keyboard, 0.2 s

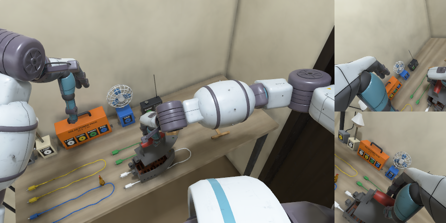R -99 720 533, -1 100 0, -55 0 83, 23, tips 22 37 153, 33 80 155, 10 80 154. L -282 432 470, 0 100 0, 8 0 -100, 119, tips 21 14 152, 30 -130 154, 6 -130 154. Camera 927, -4 73 68, 100 6 0

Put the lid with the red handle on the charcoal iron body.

R> a16 f20 s11 e4 x15
